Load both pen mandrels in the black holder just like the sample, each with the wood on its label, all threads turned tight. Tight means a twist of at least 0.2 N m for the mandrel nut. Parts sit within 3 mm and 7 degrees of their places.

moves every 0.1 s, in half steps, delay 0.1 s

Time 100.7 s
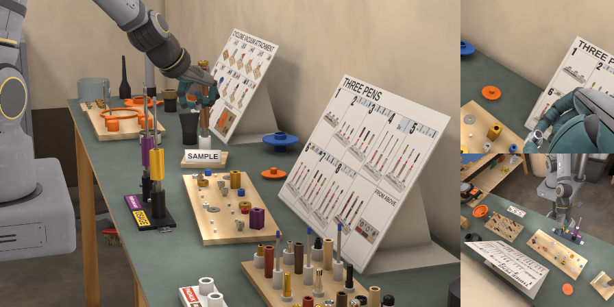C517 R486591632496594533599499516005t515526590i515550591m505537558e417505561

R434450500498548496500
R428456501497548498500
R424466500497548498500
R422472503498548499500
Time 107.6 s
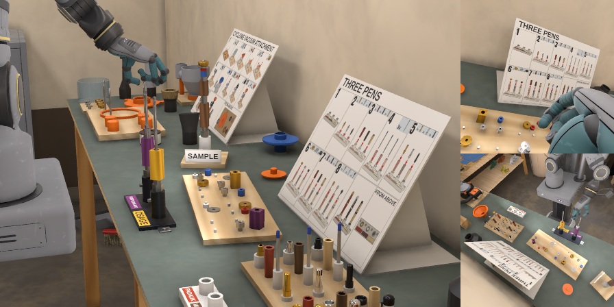C517 R463581636514594530593498464020t513517591i514562591m505536562e409504561

R580530449500456500500
R579538448502454501500
R576542448502454501500
R576542448502452501500
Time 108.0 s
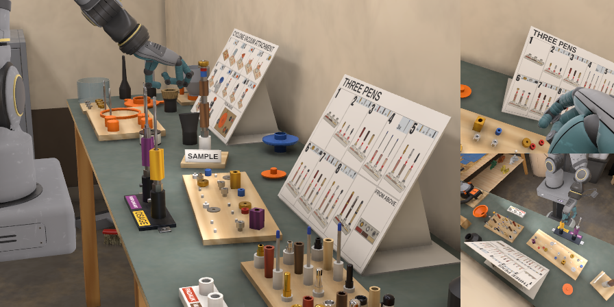C517 R475584628506595532599498487020t513517591i514562591m505536562e413503554

R571542448500454503500
R560534457502462501500
R547524465502470501500
R537518472501476498500
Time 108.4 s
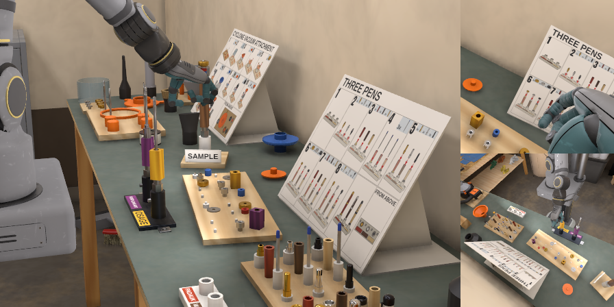C517 R486591620496595532599500513020t513517591i514562591m505536562e416503553

R533516474500480500500
R533518474500480500500
R531518473500480500500
R532518472500480500500
